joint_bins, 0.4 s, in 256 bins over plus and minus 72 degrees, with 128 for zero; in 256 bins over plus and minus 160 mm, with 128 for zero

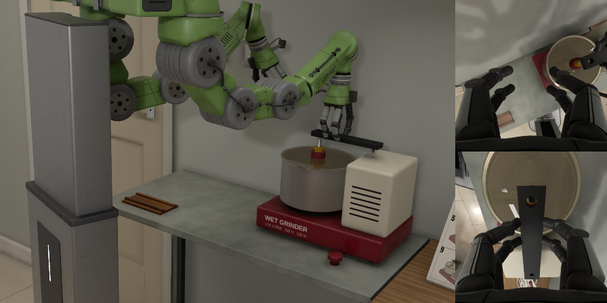R joints -10 46 30 42 110 159 103, 657 -99 309, 0 0 -100, 95 30 0, 31, tips 19 -22 146, 18 25 146, -18 24 146, -18 -23 146. L joints -8 5 83 47 125 141 -144, 612 129 400, 42 -5 -91, -13 -99 0, 58, tips 19 37 146, 18 -38 147, -18 -37 147, -18 37 147. Torso joints 754. Base. Camera -639 -1288 784, 58 76 -30, 80 -60 3

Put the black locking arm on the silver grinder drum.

128 126 125 129 136 119 136 33 128 128 128 128 128 128 128 128 128 128 128 128 128 128 126 130 128 129 128 118 128 128 128 128 128 128 128 128 128 128 128 128 130 128 128 128
